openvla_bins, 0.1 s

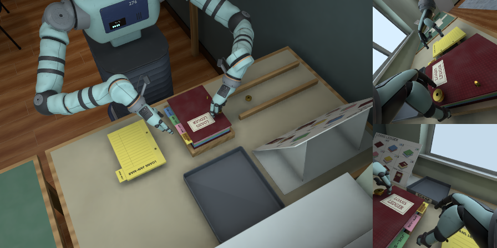R -71 -1 1099, 48 28 83, 46 72 -52, 45, tips 13 0 105, 13 79 105, 5 36 62. L 117 -52 1158, 4 56 83, 61 -67 42, 36, tips 12 -4 105, 13 -69 105, 5 -36 62. Base. Camera 1809, -5 -56 -83

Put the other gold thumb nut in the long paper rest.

128 128 128 128 128 128 144 128 128 128 128 128 128 128 128 128 128 128 128 128 128 128 98 128 127 128 128 130 128 128 128 128 128 128 128
